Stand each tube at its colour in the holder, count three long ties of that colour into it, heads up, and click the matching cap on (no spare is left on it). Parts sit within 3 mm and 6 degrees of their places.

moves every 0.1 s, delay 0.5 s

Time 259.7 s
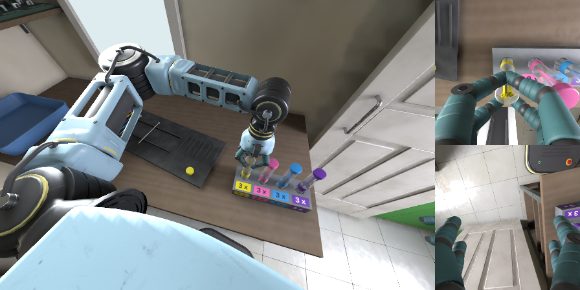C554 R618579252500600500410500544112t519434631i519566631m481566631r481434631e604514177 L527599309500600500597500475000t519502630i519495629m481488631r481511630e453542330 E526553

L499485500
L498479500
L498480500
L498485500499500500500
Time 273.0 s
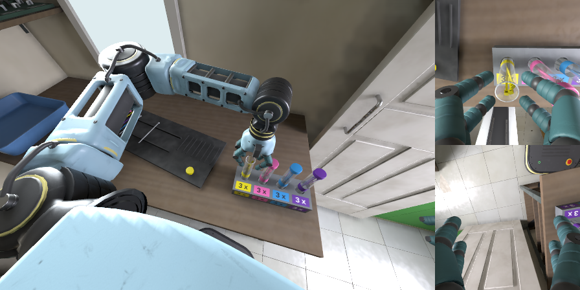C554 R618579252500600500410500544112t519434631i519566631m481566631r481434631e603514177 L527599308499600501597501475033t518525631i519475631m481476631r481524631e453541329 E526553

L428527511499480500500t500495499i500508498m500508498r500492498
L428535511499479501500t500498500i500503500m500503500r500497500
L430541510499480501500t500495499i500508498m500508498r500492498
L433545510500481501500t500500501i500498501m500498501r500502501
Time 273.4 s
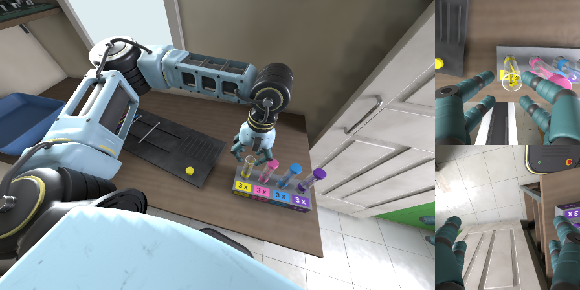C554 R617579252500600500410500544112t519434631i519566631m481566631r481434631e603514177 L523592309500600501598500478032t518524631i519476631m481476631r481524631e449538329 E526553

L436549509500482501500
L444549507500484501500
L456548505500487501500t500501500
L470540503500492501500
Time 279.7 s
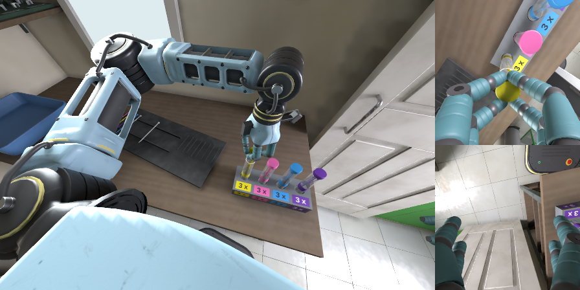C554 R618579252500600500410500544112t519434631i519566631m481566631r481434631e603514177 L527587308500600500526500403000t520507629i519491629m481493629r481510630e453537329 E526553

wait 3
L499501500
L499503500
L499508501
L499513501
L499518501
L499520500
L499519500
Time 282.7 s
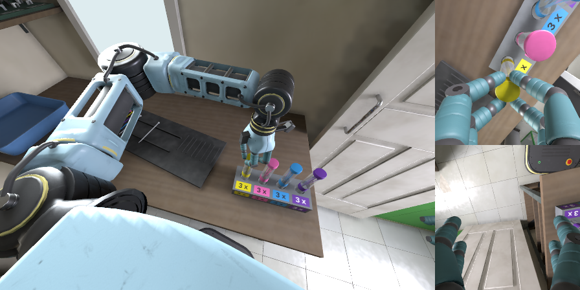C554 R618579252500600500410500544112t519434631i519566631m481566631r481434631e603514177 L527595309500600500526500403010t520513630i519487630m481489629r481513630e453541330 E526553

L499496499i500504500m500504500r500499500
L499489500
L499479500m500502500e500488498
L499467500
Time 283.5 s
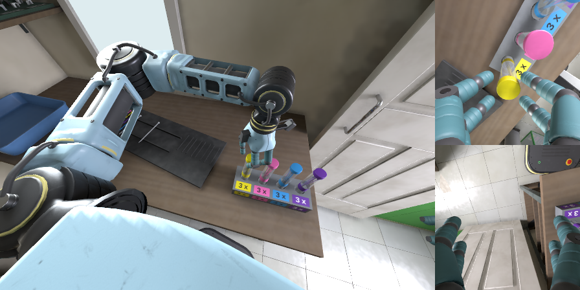C554 R618579252500600500410500544112t519434631i519566631m481566631r481434631e603514177 L527593309500600500526500404032t518524631i519475631m481475631r481524631e453541330 E526553

L498468500
L498482500
L499492499
hold
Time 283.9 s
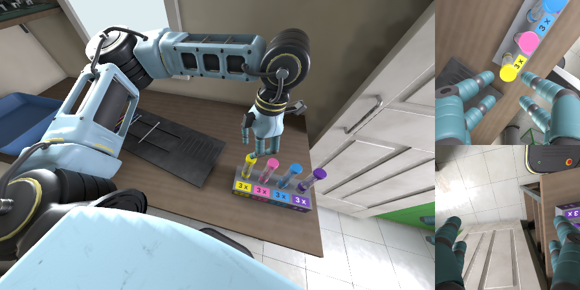C554 R618579252500600500410500544112t519434631i519566631m481566631r481434631e603514177 L527579309500600500526500403032t518524631i519476631m481476631r481524631e453534328 E526553

hold
hold
hold
hold
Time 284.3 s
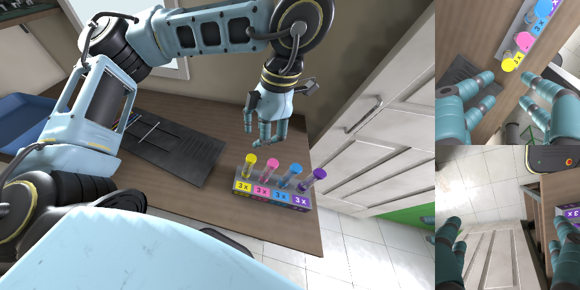C554 R618579252500600500410500544112t519434631i519566631m481566631r481434631e603514177 L527568309500600500526500404032t518524631i519476631m481476631r481524631e454530327 E526553

hold
hold
hold
hold
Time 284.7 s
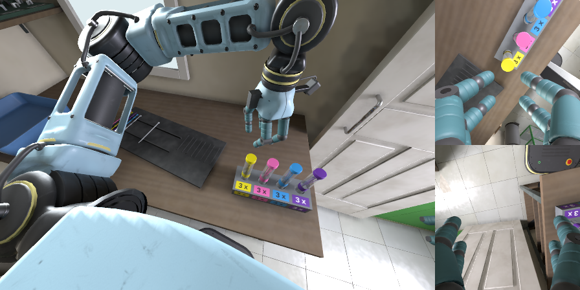C554 R618579252500600500410500544112t519434631i519566631m481566631r481434631e603514177 L527568309500600500526500404032t518524631i519476631m481476631r481524631e454529327 E526553

hold
hold
hold
hold
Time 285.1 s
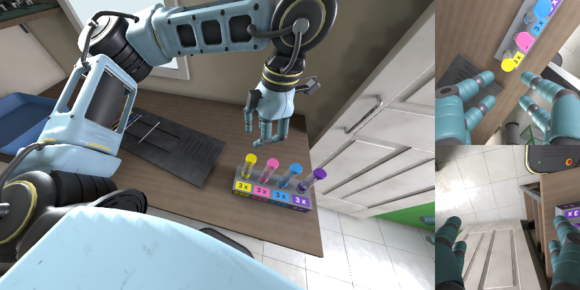C554 R618579252500600500410500544112t519434631i519566631m481566631r481434631e603514177 L527568309500600500526500404032t518524631i519476631m481476631r481524631e454529327 E526553

done
